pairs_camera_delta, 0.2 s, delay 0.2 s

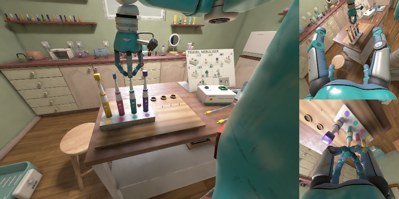R -72 -97 361, -8 77 64, -98 7 -20, 12, tips 0 -14 123, 12 0 123, 0 12 123, -14 0 123. L -356 -55 -45, 49 -9 87, 86 -15 -50, 126, tips 0 73 123, 73 0 123, 0 -73 123, -73 0 123. Base. Head -49 33. Camera 349, 0 -84 -55

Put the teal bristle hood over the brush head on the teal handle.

R: position x=+0 y=+1 z=+1 rotation rx=+0.0 ry=+0.0 rz=-0.1 grip=+10 thumb thumb_x=+0 thumb_y=-5 thumb_z=+0 index index_x=+5 index_y=+0 index_z=+0 middle middle_x=+0 middle_y=+5 middle_z=+0 ring ring_x=-5 ring_y=+0 ring_z=+0 | L: position x=+0 y=+0 z=+1 | base forward=+0 left=+0 turn_left=+0.0 | head pan=+0.2 tilt=-0.1
